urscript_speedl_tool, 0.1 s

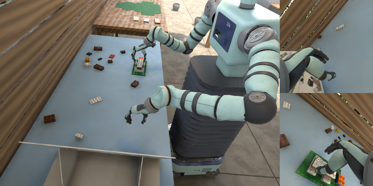R 50 617 1061, 8 99 -15, -97 11 20, 55, tips 13 6 104, 17 72 105, 4 76 105. L 39 617 536, 0 100 0, 100 0 -9, 41, tips 12 -12 104, 18 -66 105, 3 -66 106. Base. Camera 1448, 6 65 76, 100 -9 0

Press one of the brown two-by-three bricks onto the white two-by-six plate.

speedl(in_tool([0.194, -0.018, 0.077, -0.19, -0.14, 0.44]), a=5) # right
rq_move(102) # right
set_thumb([0.000, 0.021, 0.002]) # right
set_index([0.000, -0.015, 0.001]) # right
set_middle([0.000, 0.000, 0.000]) # right
speedl(in_tool([-0.003, 0.000, 0.001, 0.00, 0.00, 0.00]), a=5) # left
rq_move(125) # left
set_thumb([0.000, 0.000, 0.000]) # left
set_index([0.000, 0.000, 0.000]) # left
set_middle([0.000, 0.000, 0.000]) # left
set_base([0.000, 0.000, 0.00])
